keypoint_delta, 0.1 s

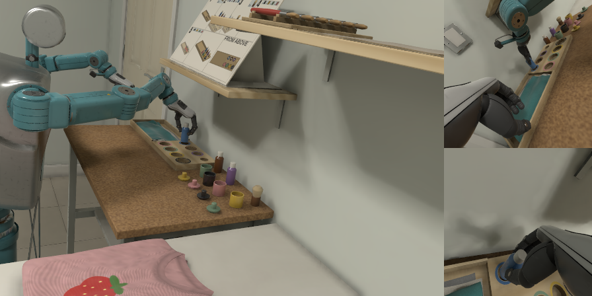R -80 482 1608, 8 96 25, 96 0 -28, 25, tips 15 26 124, 21 66 125, 4 65 125. L -354 441 1732, 18 98 0, -98 18 3, 23, tips 15 -28 124, 21 -65 125, 4 -66 125. Base. Camera 563, 5 32 95, 99 -15 0

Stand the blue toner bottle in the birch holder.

R500500500515501497487501505t501514496i500491497m500494498 L500500500504499500495501500t500500500i500500500m500499500
